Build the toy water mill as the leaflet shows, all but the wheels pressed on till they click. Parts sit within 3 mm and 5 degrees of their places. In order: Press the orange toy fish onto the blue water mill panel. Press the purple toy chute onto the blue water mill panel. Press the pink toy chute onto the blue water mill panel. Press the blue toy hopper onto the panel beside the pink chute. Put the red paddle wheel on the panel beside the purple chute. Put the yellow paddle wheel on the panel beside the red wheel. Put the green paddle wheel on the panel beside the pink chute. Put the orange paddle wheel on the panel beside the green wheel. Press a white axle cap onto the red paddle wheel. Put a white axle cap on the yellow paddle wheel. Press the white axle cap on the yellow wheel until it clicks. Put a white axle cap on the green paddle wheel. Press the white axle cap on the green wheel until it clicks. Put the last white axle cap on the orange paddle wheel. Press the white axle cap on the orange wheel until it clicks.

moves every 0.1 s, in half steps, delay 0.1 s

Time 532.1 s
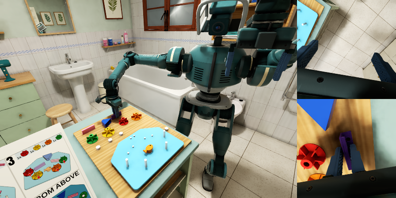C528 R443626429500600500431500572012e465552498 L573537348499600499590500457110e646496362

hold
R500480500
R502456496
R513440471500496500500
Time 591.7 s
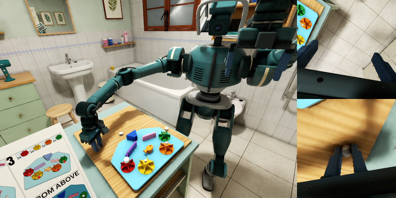C528 R434628367500600500470500405019e463563435 L573537348499600499590500457110e646496363

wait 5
R500502502
hold
hold
R500482500
R506460499
R523436488498498500500
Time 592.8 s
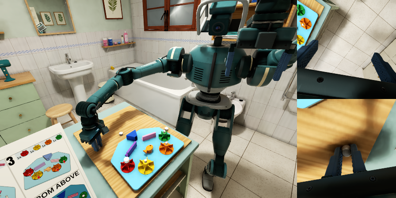C528 R434627367500600501470501405019e463563435 L573537348499600499590500457110e646496363

R547426477500494500500
R572436465500490500500
R589454455500488500500
R600470450500484500500e513484467
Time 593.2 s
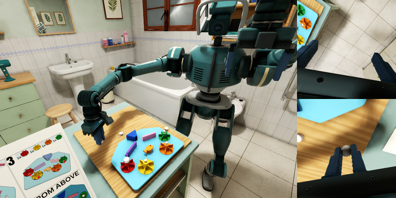C528 R443613363500600500473500404019e463557435 L573537348499600499590500457110e646496363

R604480448500482500500e518488460
R604492448502482500500e525496450
R604498446500482500500e530500445
R602502448500482500500e531496449
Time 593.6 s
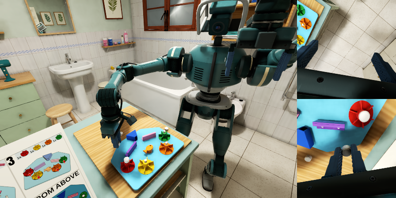C528 R465608351500600500486500401019e467555426 L573537348499600499590500457110e646496362

R597504452500484500500e535498447
R583506458500488500500e535506453
R566510466500492498500
R538520480
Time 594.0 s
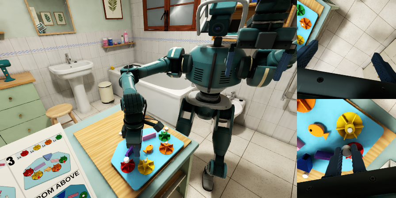C528 R486609341499600500497500400019e474555415 L574537348499600499590500457110e646496363

R517524490
R504516496498500500500
hold
hold
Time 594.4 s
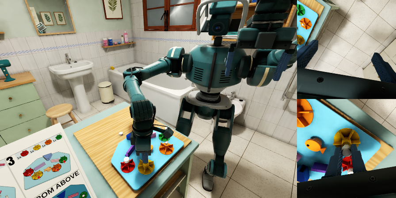C528 R491613338500600500499500400019e477557412 L573537348499600499590500457110e646496363

hold
R500502502
R500504502
R500506500
R500510500
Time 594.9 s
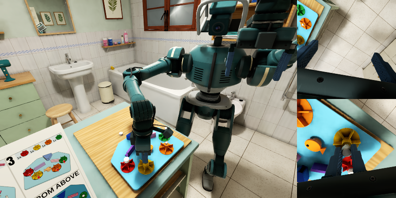C528 R491613338500600500499500400019e477557412 L573537348499600499590500457110e646496363

R500514500
R500518500
hold
R500506500
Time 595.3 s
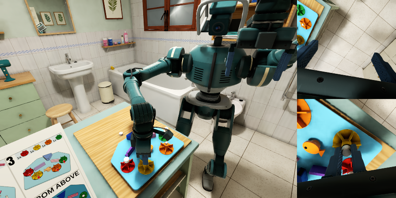C528 R491616338500600500499500400019e477559412 L573537348499600499590500457110e646496363

hold
hold
R500516500
R500524500
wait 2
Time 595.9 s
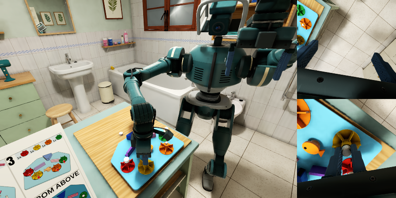C528 R491616338500600499499499400019e477559412 L574537349499600499590500457110e646496363

R500508502
R500494502
R498492502
R500492500
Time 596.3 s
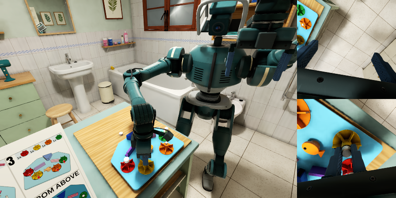C528 R492616338500600500499500400019e477559412 L573537348499600499590500457110e646496363

hold
hold
hold
hold
R500492500
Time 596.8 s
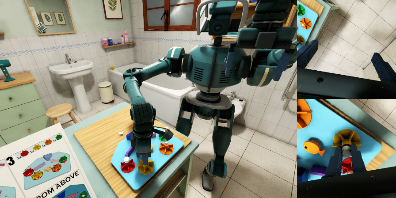C528 R492615338500600500499500400019e477558412 L573537348499600499590500457110e646496363

R500488500
R500490500
hold
hold
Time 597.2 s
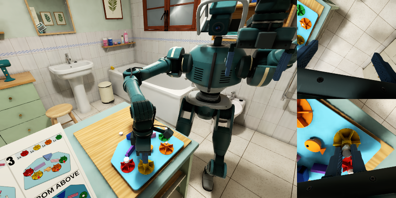C528 R491613338500600500499500400019e477558412 L573537348499600499590500457110e646496363

hold
R500502500
R498504500
R498508500
R500512500
R500516500
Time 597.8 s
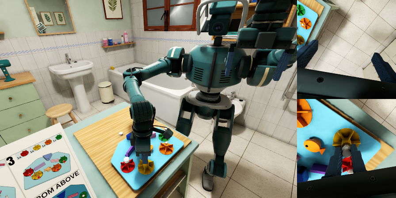C528 R491614338500600500499500400019e477558412 L573537348499600499590500457110e646496363

R500520500
hold
hold
R498506500500500500510
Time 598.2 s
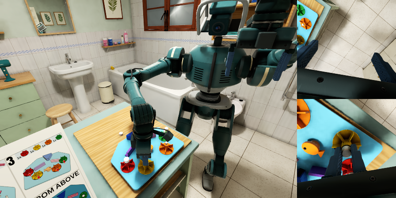C528 R491616338500600500499500400019e477559412 L574537348499600499590500457110e646496363

hold
hold
R500500500
hold
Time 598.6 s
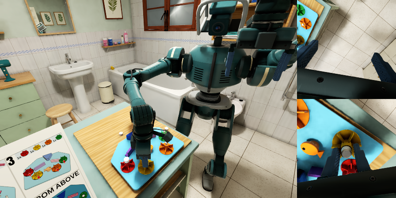C528 R491617338500600500499500400029e477559412 L573537348499600499590500457110e646496363

R500488500
R500478500
R500476500
R500480500
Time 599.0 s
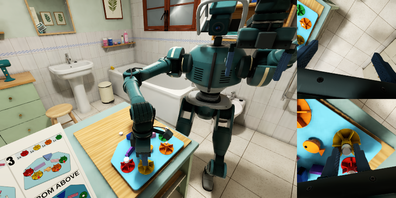C528 R491614338500600500499500400029e477558412 L573537348499600499590500457110e646496363

R500488500
hold
hold
R502500500500500500471
hold
